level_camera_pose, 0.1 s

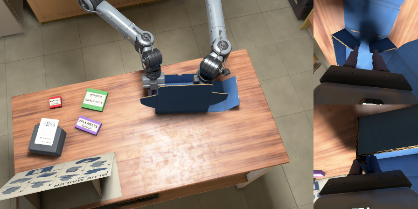R -39 1311 583, 3 88 -47, 100 0 6, 23. L 160 1261 596, -10 100 -1, 6 -1 -100, 43. Base. Camera 1343, -2 92 39, 100 2 0
R490828396503588453600500506023 L540815399490600499506499400043 B500500500

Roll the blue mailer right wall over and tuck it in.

R490828396503588452600500506011 L541818400491600499506500400043
